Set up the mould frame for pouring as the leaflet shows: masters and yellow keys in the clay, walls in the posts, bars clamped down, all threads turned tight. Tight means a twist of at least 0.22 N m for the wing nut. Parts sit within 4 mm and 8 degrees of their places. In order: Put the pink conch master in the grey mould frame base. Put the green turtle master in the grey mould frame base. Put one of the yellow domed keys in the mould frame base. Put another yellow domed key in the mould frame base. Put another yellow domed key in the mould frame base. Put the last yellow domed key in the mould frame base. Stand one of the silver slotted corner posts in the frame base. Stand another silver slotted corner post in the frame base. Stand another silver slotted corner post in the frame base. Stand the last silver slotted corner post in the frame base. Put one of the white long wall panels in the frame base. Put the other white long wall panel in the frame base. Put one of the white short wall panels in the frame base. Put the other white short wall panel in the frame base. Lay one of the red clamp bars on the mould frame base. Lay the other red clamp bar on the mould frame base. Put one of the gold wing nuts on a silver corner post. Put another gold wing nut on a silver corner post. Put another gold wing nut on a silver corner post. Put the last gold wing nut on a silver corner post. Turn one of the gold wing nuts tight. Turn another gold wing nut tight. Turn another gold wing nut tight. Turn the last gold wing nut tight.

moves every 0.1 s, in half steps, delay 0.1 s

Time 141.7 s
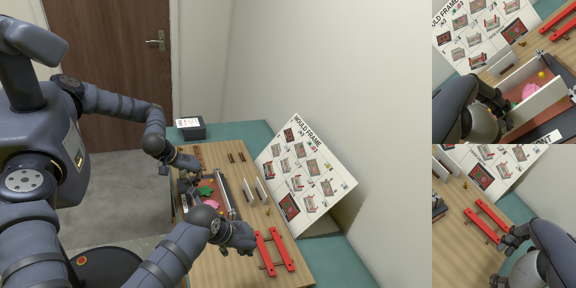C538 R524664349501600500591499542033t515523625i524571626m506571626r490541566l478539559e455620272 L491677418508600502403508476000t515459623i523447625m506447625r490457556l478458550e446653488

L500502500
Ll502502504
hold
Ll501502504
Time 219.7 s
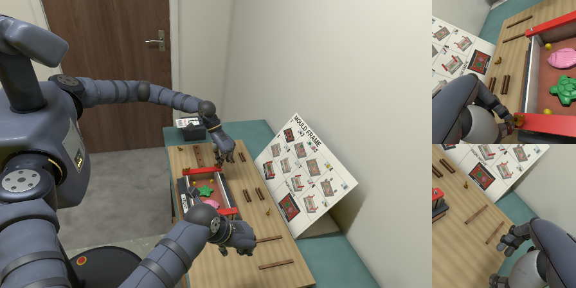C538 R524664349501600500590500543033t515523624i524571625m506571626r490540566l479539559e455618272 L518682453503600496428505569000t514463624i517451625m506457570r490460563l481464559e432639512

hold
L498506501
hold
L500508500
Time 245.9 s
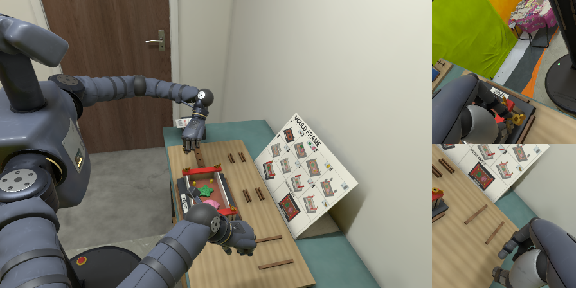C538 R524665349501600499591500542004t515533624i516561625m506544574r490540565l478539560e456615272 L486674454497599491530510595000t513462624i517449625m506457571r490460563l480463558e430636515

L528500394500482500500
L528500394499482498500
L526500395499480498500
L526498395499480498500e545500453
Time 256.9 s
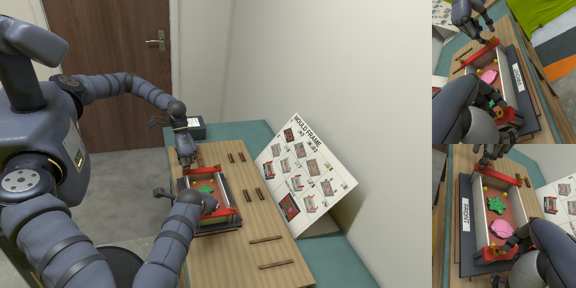C538 R499683386501600500532500595020t514524624i514574626m506544574r490540565l478539560e472621287 L479683448500600499456501590020t515476624i515426626m507457574r490460566l479461560e413635525

R496502485500490500500 L494504512500490500500i500508499
R495502486500490500500i501494499 L498504514500490500500i500508499
R492504489500490500500i501493499 L500502517502490499500i500509499
R490504493498490501500 L506502518502490499500i500508499
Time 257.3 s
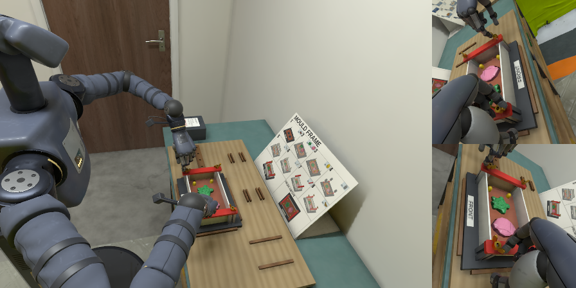C538 R498683384501600500525499597019t514524624i514573625m506544574r490540565l478539560e470621285 L478683449500600499450500587018t515476624i515429626m507457574r490460566l479461560e410635526

R488504494498490501500i501492499 L510502517502490499500
R488504497500490500500 L512502516500488500500
R484504499501490502500i501493499 L511502512500488500500i500502499
R481504502500488503500 L513502508502490499500i499500499
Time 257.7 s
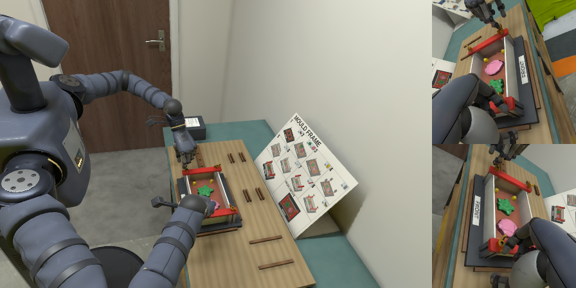C538 R497683383502600500518499598017t514524624i514569625m506544574r490540565l478539560e470621284 L479683452500600499444500583015t515476624i516436625m507457574r490460566l479461560e409635526

R484502505498488501500i501495500 L514502505502490499500i499498499
R486504508498490501500i501497500 L516502501500488500500i499495500
R488504511500490500500 L516502501500488500500i498494501
R491504512500488500500i501503501 L515502496502490499500i498492502
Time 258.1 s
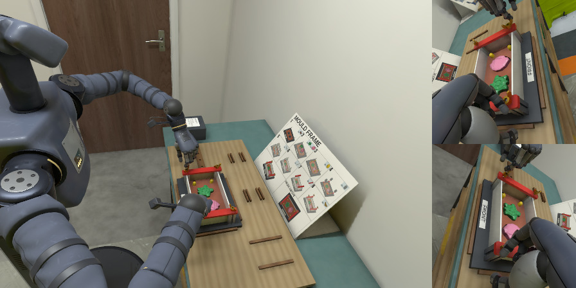C538 R494683384501600500511500599014t514524624i515563624m506544574r490540565l478539560e471621285 L481683452500600500438500579014t515476624i516437623m507457574r490460566l479461560e410635526

R495504514498488501500i500505501 L514502495502490499500i498491502
R500506513498490501500i500506501 L510504490500490500500i498490502
R502506513500490500500i499507501 L509504488500490500500i498490501
R504504512501490502500i499508501 L504504485500490500500i499491501
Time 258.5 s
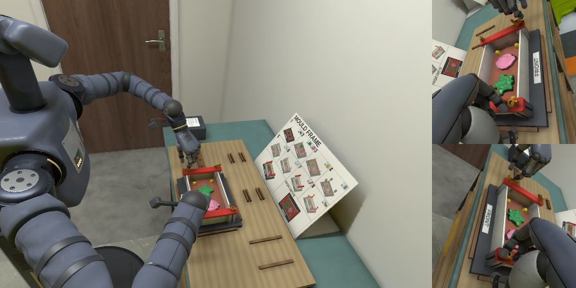C538 R494683386501600500503500600014t514524624i516563624m506544574r490540565l478539560e473622288 L483683450500600500433500574016t515476624i515433625m507457574r490460566l479461560e412636525

R507504512500490503500i499509501 L501502484500490500500i499493501
R511504512500490500500i499510501e514492515 L496502485500490500500
R514502509499490498500i498510501e513494518 L494504485500490500500i500498500
R516502508500490500500i498508501e511498514 L492504486500490500500i501500500
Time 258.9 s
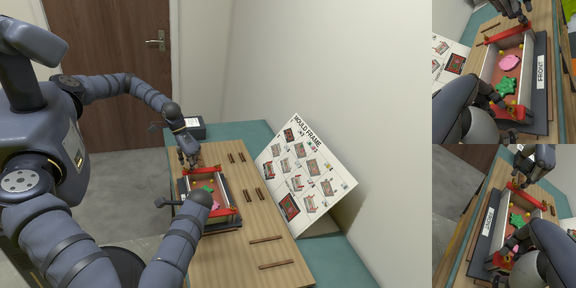C538 R496683388501600500495500600018t514524624i516570625m506544574r490540565l478539560e475622291 L483683447500600500427500568020t515476624i514425626m507457574r490460566l479461560e413637524

R516502505500490500500 L490502487500492500500i501502500
R517502500500490500500 L487502490500492500500i501503500
R516502498500490500500i499500500 L486502491500490500500i501504499
R515502496500490500500i499498500 L485502494500490500500i501505499
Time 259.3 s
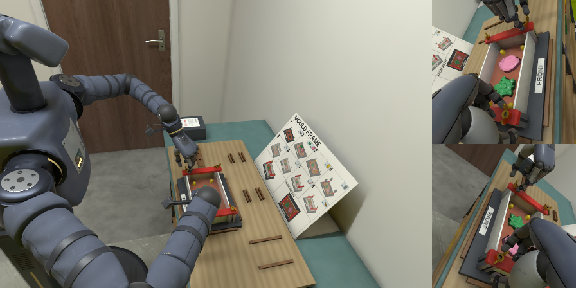C538 R499683389500600500487500599021t514524624i515576626m506544574r490540565l478539560e477622293 L481683445500600500422500563020t515476624i514425626m507457574r490460566l479461560e413638524

R515502494500490500500i499497500 L485502496500492500500
R513502490500492500500i499496500 L486502501501492502500i501506499e495490506
R510502490500492500500i500495499 L485502504501490502500i502507499
R509502488499490498500i500493499 L486502505500490500500
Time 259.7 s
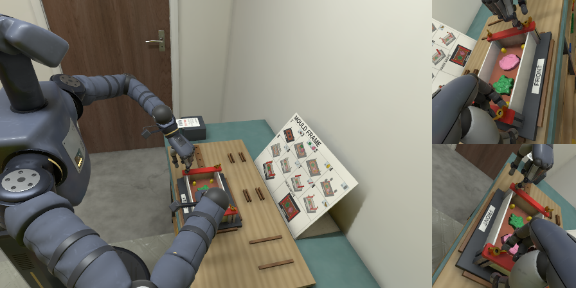C538 R501683388500600500480500598021t514524624i514575626m506544574r490540565l478539560e477623294 L478683445500600500418500557019t515476624i514426625m507457574r490460566l479461560e412637525

R505502486499490498500i500493499 L489502508500490500500i501508499
R502502486500490500500i500492499 L491502512500490500500i501508499
R499502486500490500500i501492499 L492504513500490500500i500508499
R496502488500490500500i501492499 L496504515503490500500i500508499
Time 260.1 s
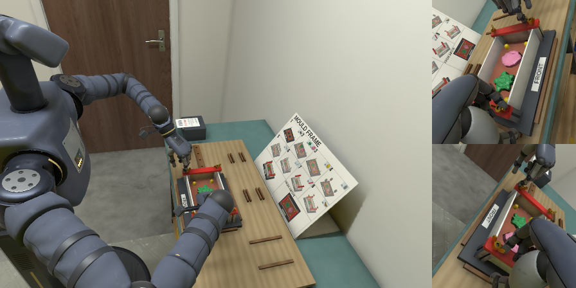C538 R503683386501600500473500596019t514524624i514573626m506544574r490540565l478539560e477623293 L476683446500600499414501551018t515476624i516429625m507457574r490460566l479461560e409638525

R492504489498490501500i502492499 L500502517503490500500
R490504490498490501500i502492499 L504502515500490500500
R488504491500490500500i502492498 L507502512500490500500i499502500
R485502494500490500500 L508502511502488499500i499499500
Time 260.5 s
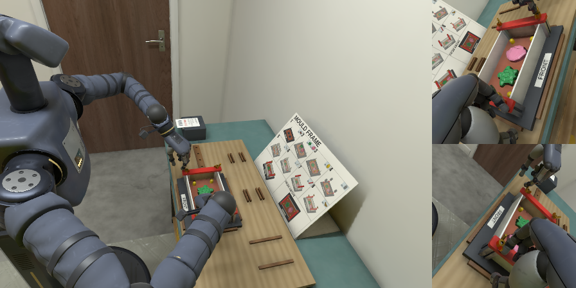C538 R502683384501600500466500594017t514524624i515569625m506544574r490540565l478539560e477624293 L476683448500600499411500545015t515476624i516436625m507457574r490460566l479461560e408638526

R485502496498490501500 L511502512502488499500
R486504501498490501500i500500501 L512504509500490500500i499496501
R486504505498488501500i500502501 L513504508500490500500i498494501
R488504507500488500500i500504501 L515504504501490502500i498492501
